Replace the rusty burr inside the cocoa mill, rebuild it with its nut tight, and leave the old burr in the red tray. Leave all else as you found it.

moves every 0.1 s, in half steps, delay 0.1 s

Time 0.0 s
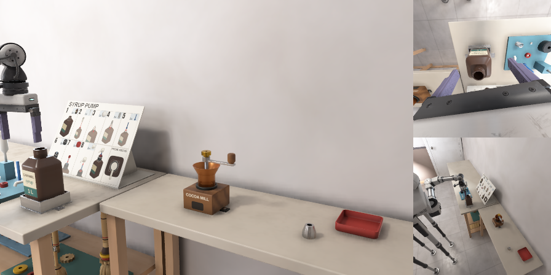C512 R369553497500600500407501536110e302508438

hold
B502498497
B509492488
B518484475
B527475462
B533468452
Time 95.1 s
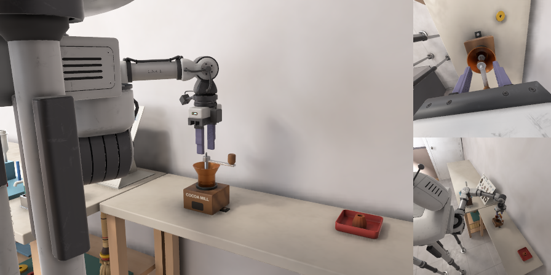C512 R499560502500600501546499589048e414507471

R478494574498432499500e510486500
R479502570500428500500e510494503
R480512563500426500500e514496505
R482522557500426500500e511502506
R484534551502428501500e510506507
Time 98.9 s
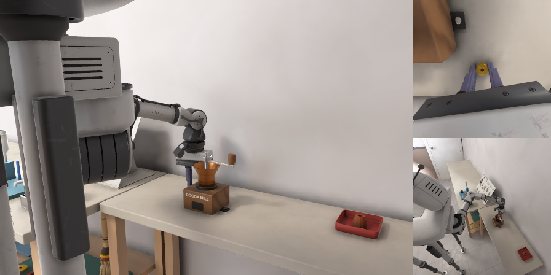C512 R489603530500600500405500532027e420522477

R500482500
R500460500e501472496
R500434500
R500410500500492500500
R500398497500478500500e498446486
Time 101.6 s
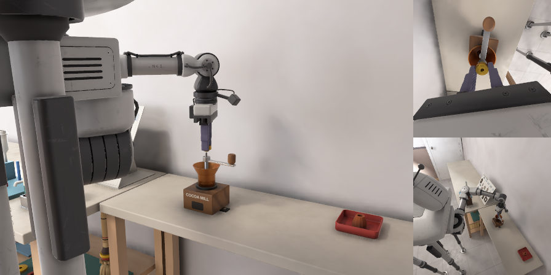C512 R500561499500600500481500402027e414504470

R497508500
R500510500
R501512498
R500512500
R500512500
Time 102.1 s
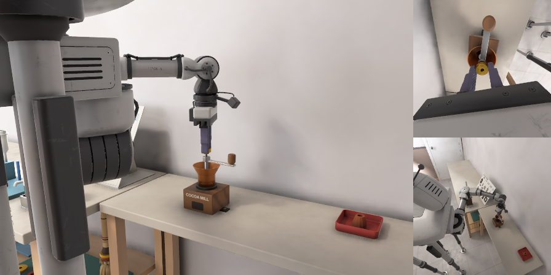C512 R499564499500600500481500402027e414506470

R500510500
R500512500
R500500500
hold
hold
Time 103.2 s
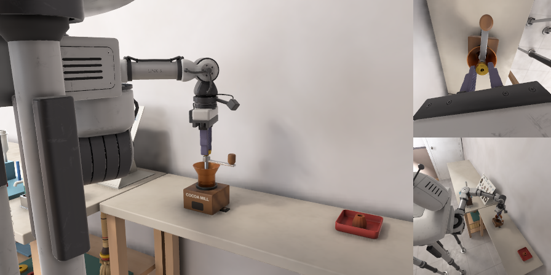C512 R499564499500600500466500406027e414508471

R500500500500600500500
R499500502499612502500e501526508
R499502502499614502500
R499502502500614500500e502524507
R500502500500614500500
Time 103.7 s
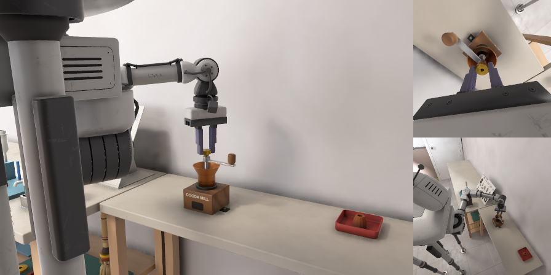C512 R499564499500600500403500475027e413515473

R500502500502614501500e501524506
R499502502502614501500
R499502502499614502500e504518505
R499502502499614502500
R500502500502614501500e505510504
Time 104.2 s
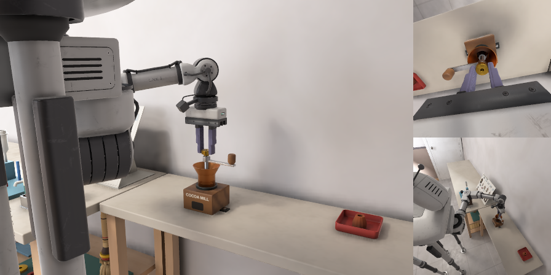C512 R499564499500600499428501570027e414521474

R500502500502614501500e500486497
R500504500502614501500e500486497
R499504502500614500500
R499504502500614500500e502518504
R500504500502614501500e501488498
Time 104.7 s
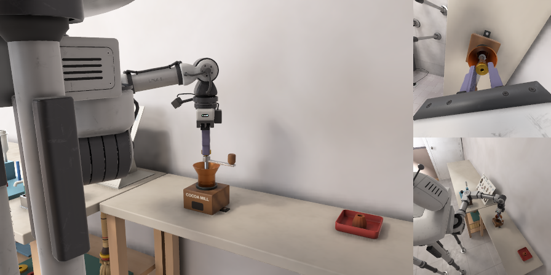C512 R499564499500600500522500597027e414522474

R500504500502614501500e500484497
R500504500500614500500e500502500
R500504500500614500500
R500504500500614500500e499514502
R500504500500614500500e500488497
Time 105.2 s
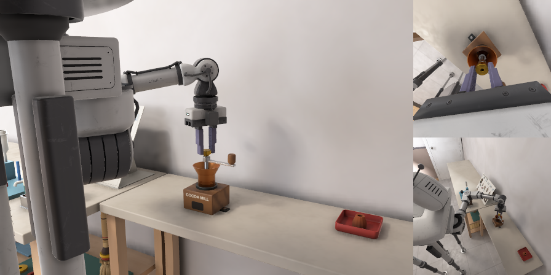C512 R499564499500600500595500531027e414522474

R500506500500614500500e500486497
R500506500500616500500
R499506502499616502500e502518504
R500506500499614502500
R500506500502606501500e500518503
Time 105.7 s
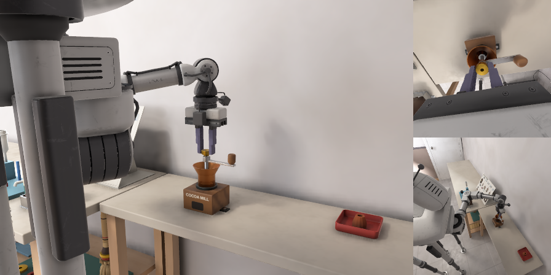C512 R499564499500600500576500435027e414523475

R500506500502568501500
R499506502500528500500
hold
hold
R500500500500500500500
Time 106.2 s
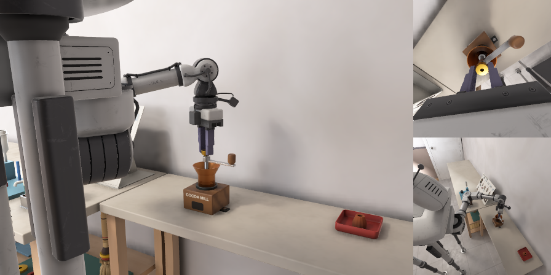C512 R499564499500600500552500415027e414524475

hold
hold
hold
R499504502500496500510
R499506502500492500500
R499506502500482500500
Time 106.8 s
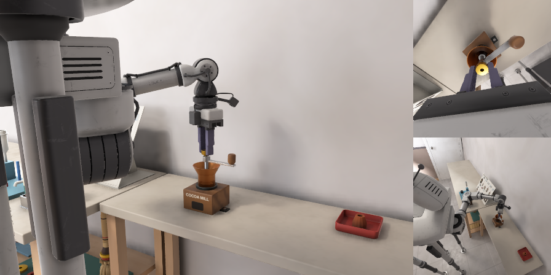C512 R499564499501600500554500416027e414525475

R499506502499466502500
R500504500500434500500e501488498
R501500498502404501500
R500498500500388500500e496476495
R500498500500384500500
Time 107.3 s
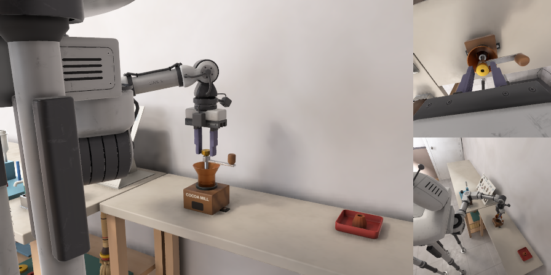C512 R499565499500600500594500465037e414522474

R500498500501382498500e495476494
R501500498501382498500
R500500500500384500500e499474494
R500500500500384500500
R499500502500384500500e502472494
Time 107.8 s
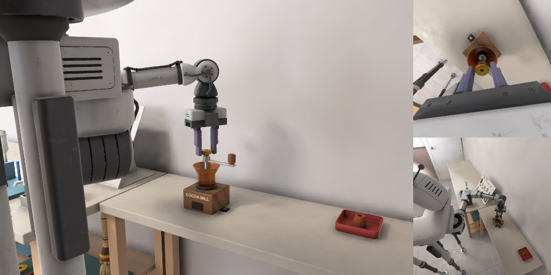C512 R499565499500600500577500564037e414516473

R500500500500384500500
R500498500500384500500e499470492
R500500500501384498500
R500500500501382498500e500468490
R501500498500382500500
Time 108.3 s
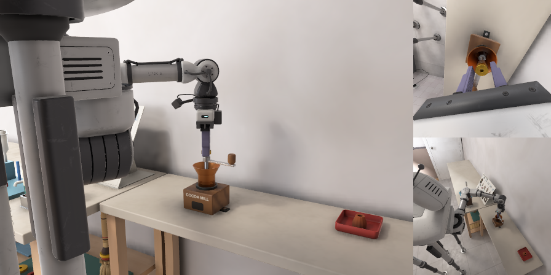C512 R499565499500600500482500598037e414508471

R500498500500384500500
R500498500500384500500e501494498
R500500500501384498500
R502500501501384498500e500500500
R500500500500384500500e499504502
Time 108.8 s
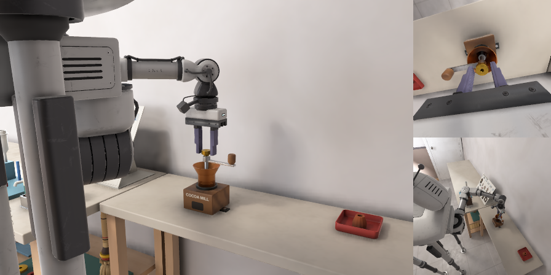C512 R499565499500600500406500534037e414505470

R500500500498384499500
R500500500498384499500e499506502
R500500500500382500500
R500500500500382500500e501494498
R500498500501384498500e497506500
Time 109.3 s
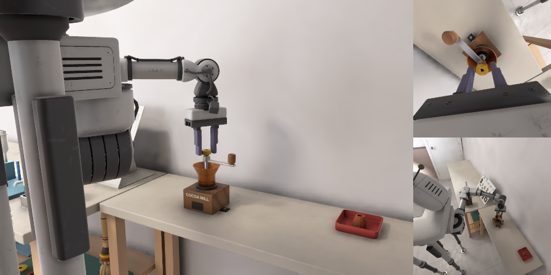C512 R499565499500600500424499435037e414505470

R500500500501384498500
R500500500500392500500
R500498500500430500500
R500500500500472500500
hold
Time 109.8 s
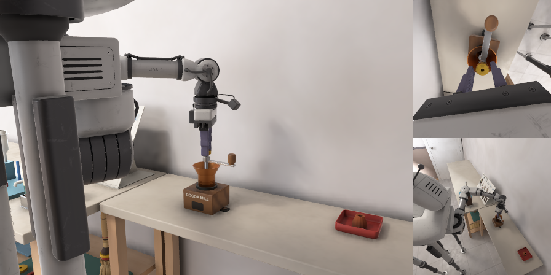C512 R499565499500600500487500401037e414504470

R500500500
R501500498500502500463
hold
R500500500500506500500
R500500500500518500500e500498500
R500500500500532500500
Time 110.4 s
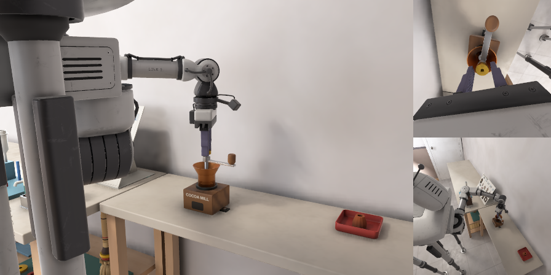C512 R499565499500600500484500401033e414504470

R499500502500564500500
R499500502500596500500e497528508
R499500502500614500500
R499500502500616500500e498530509
R499500502500616500500
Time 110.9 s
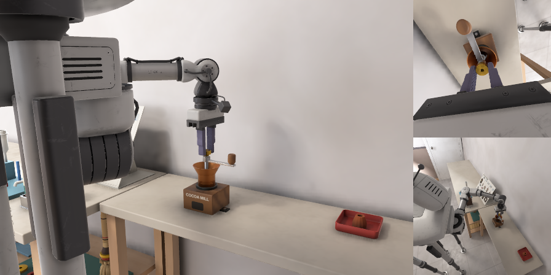C512 R499565499500600500421500438026e413510472

R499500502502616501500e500526507
R499500502502616501500
R499500502500616500500e502526507
R499500502500616500500
R500500500502616501500e504518505
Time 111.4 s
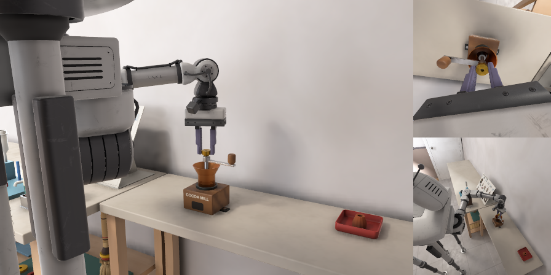C512 R499565499500600499407501537026e413518473

R502500501502618501500
R502500501500618500500e504520505
R500500500500616500500e503508502
R500500500502616501500e500484497
R500500500502616501500e501488498
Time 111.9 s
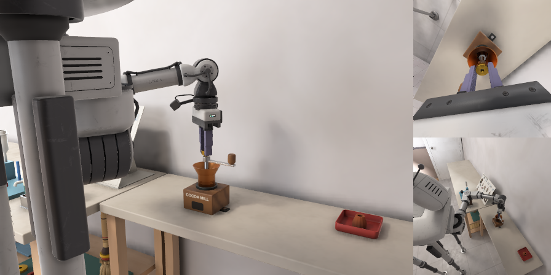C512 R499565499500600500485500599026e414520474

R500500500500616500500
R500500500500618500500e500516503
R500500500500618500500e500486497
R500500500500616500500e498482496
R500500500500616500500
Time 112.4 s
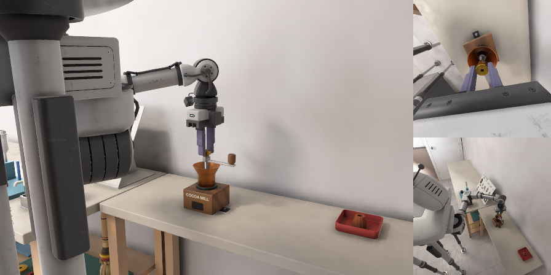C512 R499565499500600500579500562026e414520474

R500500500500616500500e502518504
R500500500500616500500e498496499
R500500500500618500500e498482496
R500500500500618500500
R500500500500616500500e500516503
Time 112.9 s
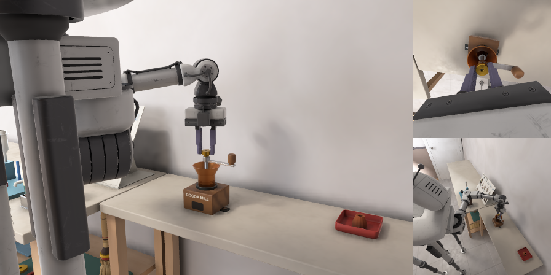C512 R499565499500600500593500462026e414521474

R500500500500608500500
R500500500502570501500
R500500500500528500500
hold
hold
